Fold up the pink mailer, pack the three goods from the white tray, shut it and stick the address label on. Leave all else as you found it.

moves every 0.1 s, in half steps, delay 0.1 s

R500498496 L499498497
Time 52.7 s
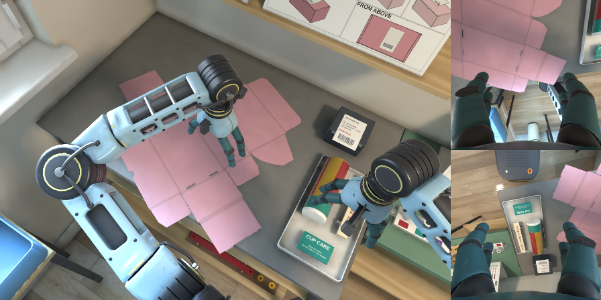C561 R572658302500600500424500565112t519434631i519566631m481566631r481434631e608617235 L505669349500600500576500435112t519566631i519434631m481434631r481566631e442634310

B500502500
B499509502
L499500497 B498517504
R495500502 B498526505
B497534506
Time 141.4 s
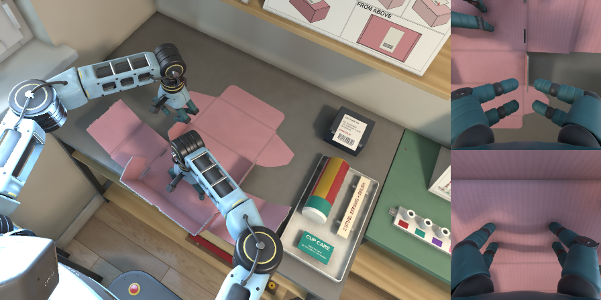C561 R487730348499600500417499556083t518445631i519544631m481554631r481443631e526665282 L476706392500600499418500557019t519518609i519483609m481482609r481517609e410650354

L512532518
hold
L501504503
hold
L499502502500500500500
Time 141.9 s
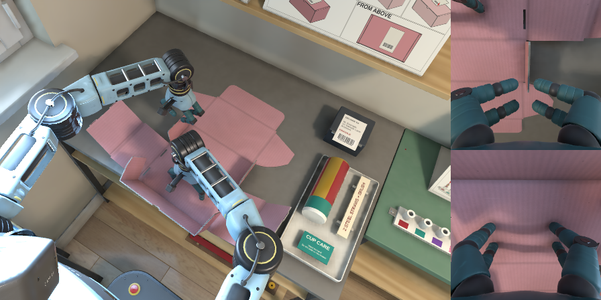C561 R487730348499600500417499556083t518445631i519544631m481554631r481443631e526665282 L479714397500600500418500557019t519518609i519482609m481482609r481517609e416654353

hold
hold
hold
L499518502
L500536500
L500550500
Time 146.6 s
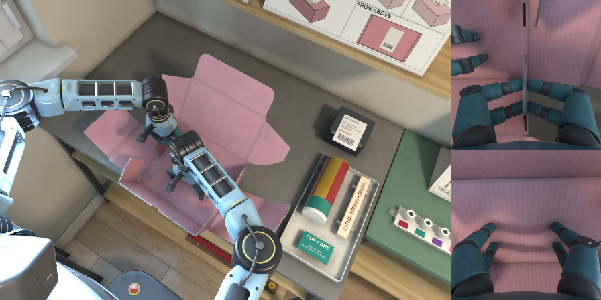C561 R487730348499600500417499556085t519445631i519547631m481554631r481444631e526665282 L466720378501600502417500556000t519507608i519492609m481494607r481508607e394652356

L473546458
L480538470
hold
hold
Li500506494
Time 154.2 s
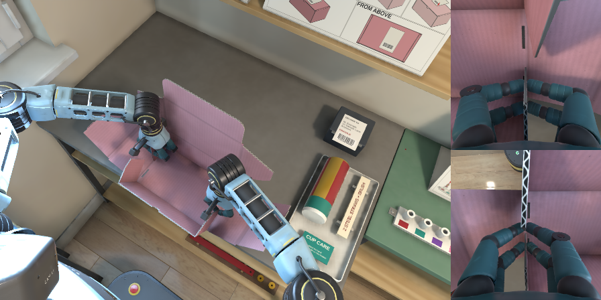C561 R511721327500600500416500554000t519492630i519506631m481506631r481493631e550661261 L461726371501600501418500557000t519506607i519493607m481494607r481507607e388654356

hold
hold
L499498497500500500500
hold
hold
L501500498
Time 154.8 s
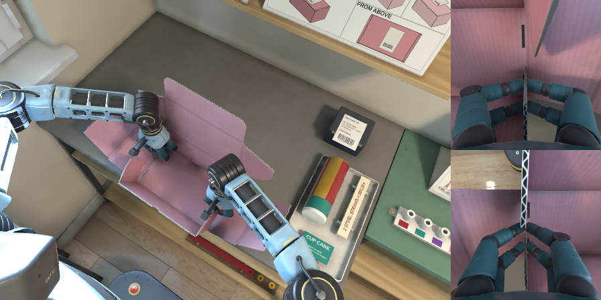C561 R511721327500600500416500554000t519492630i519506631m481506631r481493631e550661261 L461725372501600502417500556000t519506607i519493607m481494608r481507608e387654356

hold
Rt500508496i500487493m500487493r500514493 Lt500496497i500508494m500506496r500494496
Rt500507497i500488494m500487494r500513494 Lt500500501i500500501m500500499r500500499
Ri500489494m500488494r500512494 Lt500502500i500498500m500498500r500502500
Lt500504500i500496500m500496500r500504500
Rt500506497i500489495m500489495r500511495 Lt500511499i500490499m500489500r500511500
Lt500515501i500481501m500481501r500519501
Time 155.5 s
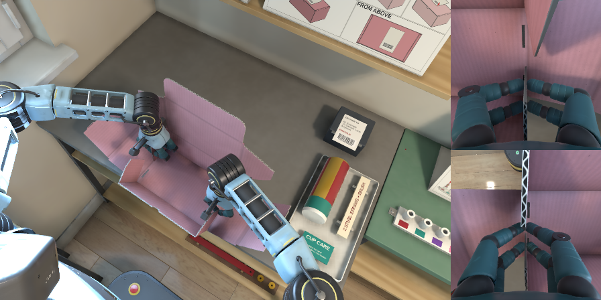C561 R511721327500600500416500554000t519492630i519506630m481507631r481493631e550661261 L462725371501600501417500556002t519508608i519491608m481491608r481509608e387654356

Ri500490495 Lt500514501i500486501m500486501r500515501
R499500497 L499498497t500508501i500492501r500508500
Lr500502500
Lt500501501
hold
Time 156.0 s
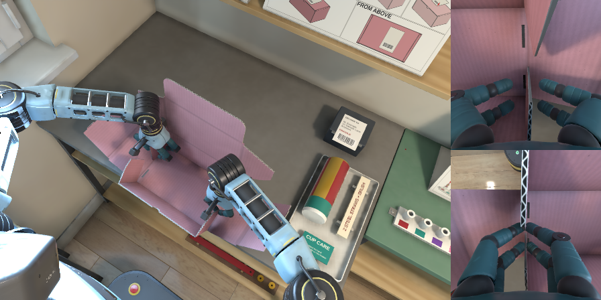C561 R511722327500600500416500554000t519491630i519506630m481507631r481493631e550661261 L462725371501600501417500556033t519525609i519475609m481475609r481525609e387654356

hold
R502504501 L500482500499500502500t500510508i500489509m500489509r500511509
R504512506m500490495 L503454503497500503500t500517518i500484521m500484520r500516521
R507520509 L499426502t500514518m500486519
R509526510 L492408492499498502500t500507512
R509534510i500491496 L482400486t500504505i500494505m500494505r500506505
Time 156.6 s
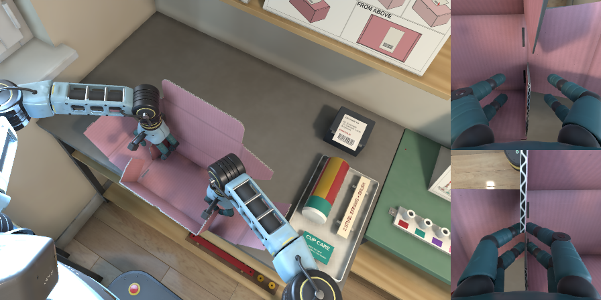C561 R511723328500600500416500554000t519492630i519506630m481507630r481493631e550661262 L461717372500600500417500556064t519541627i519460627m481460627r481540628e388652356

R507536509 L474396484500496500500
R506536507 L464398489t500502501
R505534504 L451404498i500499501m500499501
R504528502 L436418512498500499500
L423436528495500496500
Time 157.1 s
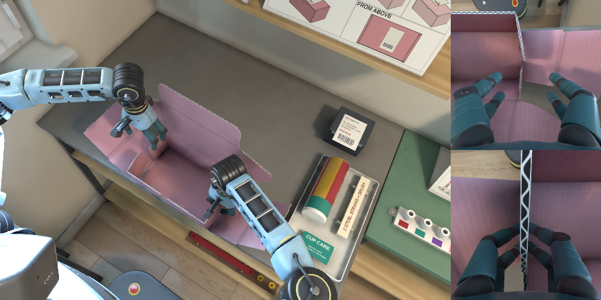C561 R513728330500600500416500554000t519492630i519506630m481507630r481493630e548664263 L454697370501600501416500555072t519544631i519456631m481456631r481544631e380645354

L412454538492500492500
L406466547490500489500
L404476550490500489500
L403484552490500487500
L407502549491500490500
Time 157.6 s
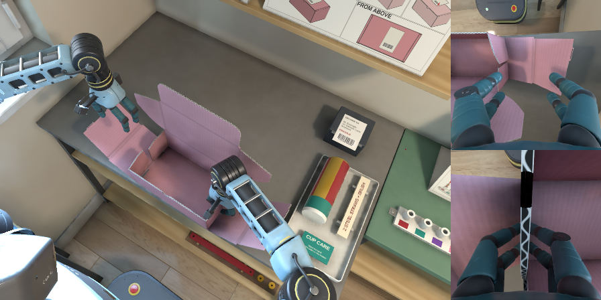C561 R513729330500600500416500554000t519492630i519506630m481507630r481493630e548664263 L436688378508600495417510555072t519544631i519456631m481456631r481544631e365646349

L410526546493500491500
L414546543494498493500
L416556542496498494500
L416560542496500494500
L416560542496500494500
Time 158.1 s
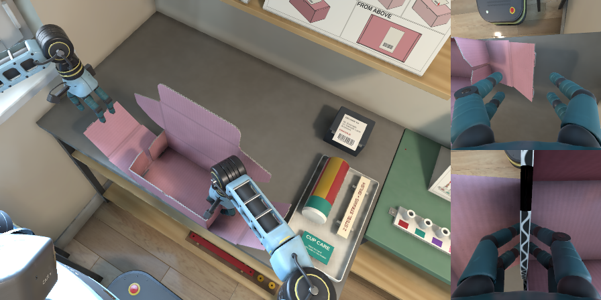C561 R513729330500600500416500554000t519492630i519506630m481507630r481493630e548664263 L418695388516598490418518554072t519544631i519456631m481456631r481544631e354651343

L416560542496500494500
L416560542496500494500
L431548533
L456530520
hold
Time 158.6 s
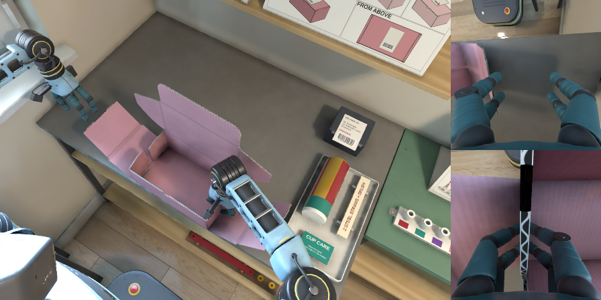C561 R513729330500600500416500554000t519492630i519506630m481507630r481493630e548664263 L401707396520597486419524553072t519544631i519456631m481456631r481544631e349655339

hold
hold
L501498498500500500500
hold
hold
Lt500503501i500497501m500497501r500503501
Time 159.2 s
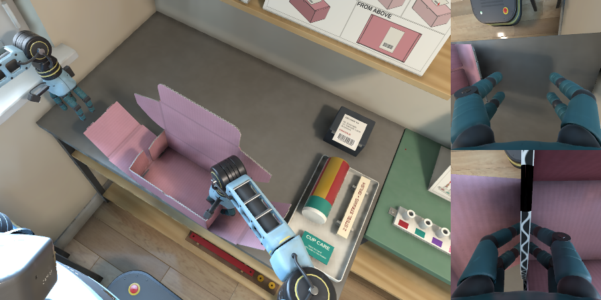C561 R513729330500600500416500554000t519492630i519506630m481507630r481493630e548664263 L400708397520597487419524553072t519544631i519456631m481456631r481544631e349655339

Lt500511501i500490501m500490501r500510501
Lt500517501i500483501m500483501r500517501
Lt500517499i500482499m500482499r500518499
Lt500512499i500487499m500487499r500513499
hold
hold
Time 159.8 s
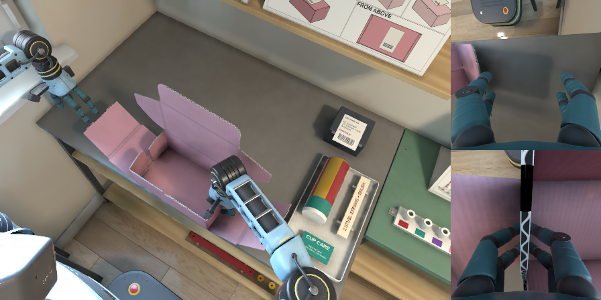C561 R513729330500600500416500554000t519492630i519506630m481507630r481493630e548664263 L400708397520597487419524553111t519564631i519437632m481437632r481563631e349655339

hold
R504510500509500493500t500508496i500487493m500487494r500513494 Lt500494500i500506500m500506500r500493500
R506508502521500487500t500515492i500476485m500476487r500524486 Lt500488500i500512500m500512500r500487500
R507508505521500487500t500522487i500468476m500468478r500532477 Lt500489500r500488500
Rm500467477 Lt500489500i500510500m500510500r500489500
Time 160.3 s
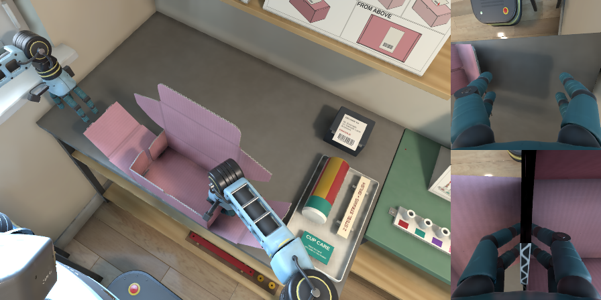C561 R513729331504600507416500554000t519492629i519505630m481506630r481493630e549664262 L400708397520597487419524553099t519558632i519442632m481442632r481558631e349655339

Rr500533477 Lt500489500i500510500m500510500r500488500
Lt500491500i500510500m500510500r500495500
Lt500496500i500503500m500503500r500496500
Lt500498500i500503500m500503500r500497500
Li500502500m500502500r500496500
Lt500492500i500512500m500512500r500487500
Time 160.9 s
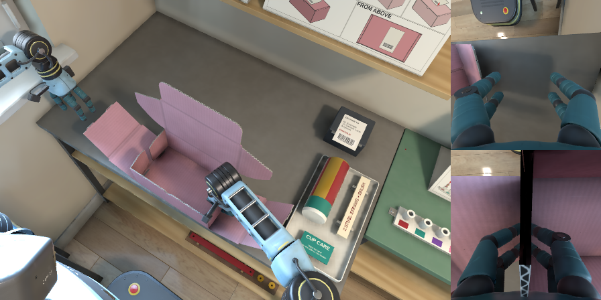C561 R513729331506599510416500554000t519493629i519505630m481506630r481494630e550664261 L400708397520597487419524553076t519545632i519453632m481453632r481547631e349655339

L503500497t500498500i500503500m500503500r500496500
Lt500491499i500512499m500512499r500487499
Lt500503499i500496499m500496499r500505499
L503498497t500504500r500506500
hold
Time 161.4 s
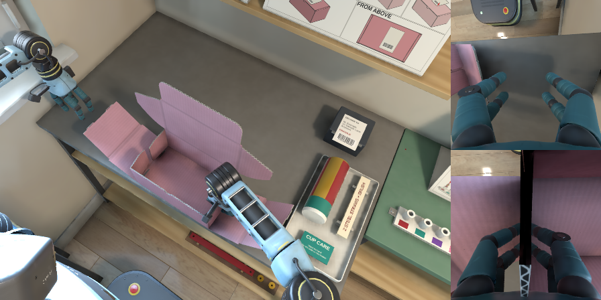C561 R513729331506599510416500554000t519493629i519505630m481506630r481494630e550664261 L400708397520597487419524553060t519538631i519462631m481462631r481536631e349655339

Li500497500m500497500
hold
L503518497501498503500
L506554492504496506500
L513580486507496509500
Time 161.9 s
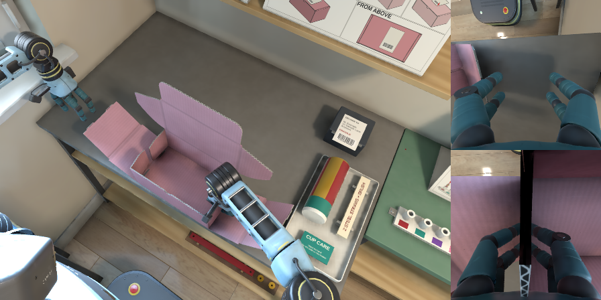C561 R513729331506599510416500554000t519493629i519505630m481506630r481494630e550664261 L400709396519597487418523553072t519544631i519456631m481456631r481544631e349655339

Re499504502 L519588482507498509500e504506502
L533570475
L550538465503500503500
L562506457
L568482453501500498500
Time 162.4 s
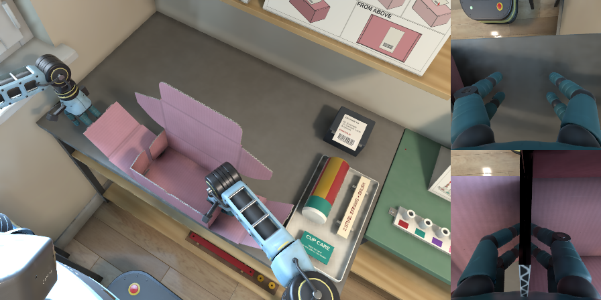C561 R513729331506599510416500554000t519493629i519505630m481506630r481494630e550664261 L407723392515598490417517553072t519544631i519456631m481456631r481544631e350656339

L572468455495500491500
L574462454488500482500
L577460457482500475500
L578456460481500472500
R503506499 L579450462484500476500
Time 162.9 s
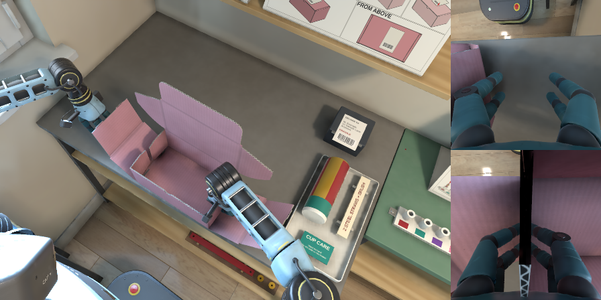C561 R513729331506599510416500554000t519493629i519505630m481506630r481494630e550664261 L422717383524596485419528551071t519544631i519456631m481456631r481544631e351656341

L583446460
L589448456495500491500e533482521
L593456451496500494500
L594470449494500489500i500499500m500499500
L591482450490500483500
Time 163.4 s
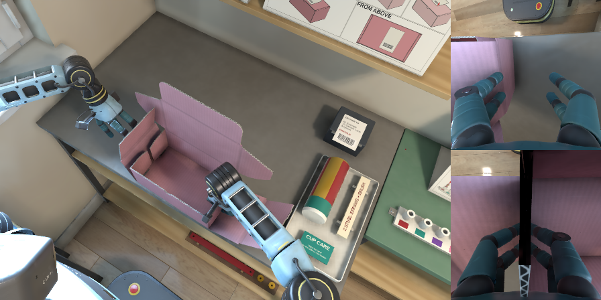C561 R513729331506599510416500554000t519493629i519505630m481506630r481494630e550664261 L440707374533592479422539549071t519544631i519457631m481457631r481544631e356653344

L582496451485500478500
L573504453483500479500
L563508455488500488500m500497500
L556512457496500505500i500498500
L547512462504500521500i500499500m500497500
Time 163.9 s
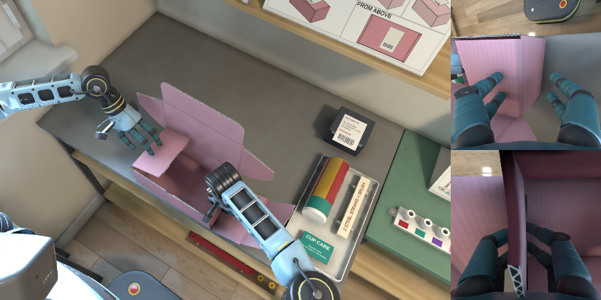C561 R513729331506599510416500554000t518493629i519505630m481506630r481494630e550664261 L456706365543586471427552545071t519544631i519456631m481457631r481544631e362654348

L538516468510502533500
L525524478513504540500t500496500i500505500m500505500r500496500
L512536488514504543500
L502548494515504541500t500496500i500505500r500495500
Rt500520489r500533476 L496558498515502537500t500496500i500505500m500499500r500495500e562492514
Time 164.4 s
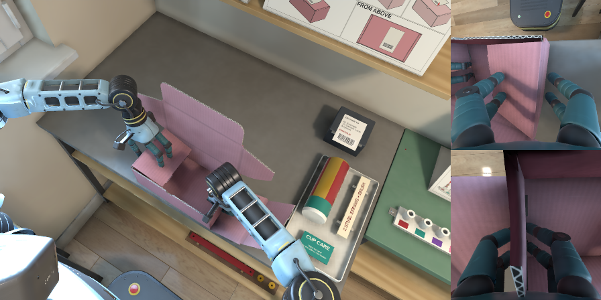C561 R514729331506599510416500554000t518493629i519505630m481506630r481494630e550664261 L461712360520595476418530549065t519541631i519460631m481459631r481541631e375651353

L492560503515502531500t500496500i500505500r500495500
L486554507514502523500t500495500i500505500r500495500
L482546512514504523500t500495500i500499500r500495500
L479536513519504528500t500495500i500499500r500495500
L480524511519504528500t500495500r500495500
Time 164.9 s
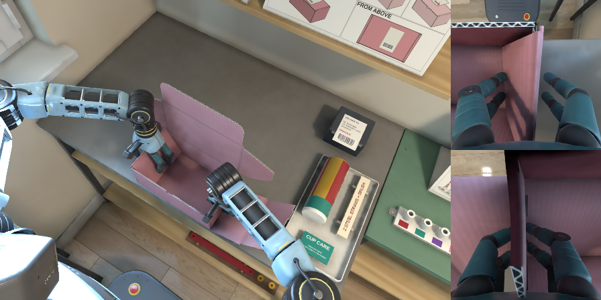C561 R514729331506599510416500554000t518492629i519505629m481506630r481494630e550664261 L458723362500599485415508552056t519534631i519462631m481458631r481534631e385651355

Lt500495500r500495500
L492504503507502509500t500494499i500501500r500495499
Lt500494499i500501500r500495499
L497502501t500495500i500501500r500495500
Lt500496500i500501500r500496500
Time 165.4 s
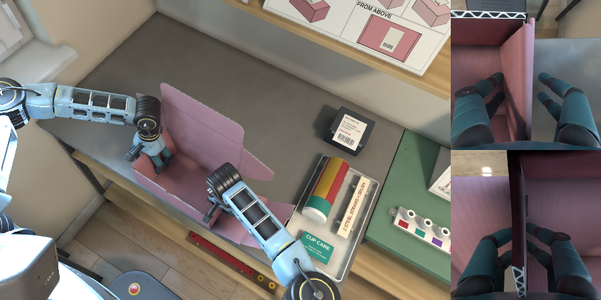C561 R514729331506599510416500554000t518492629i519505630m481506630r481494630e550664261 L456725363490599492416496554051t519526631i519459631m481456631r481528631e389650356

Lt500496500r500496500
Lt500495500r500495500
Li500501500
Lt500496500r500496500
Lt500495500r500496500
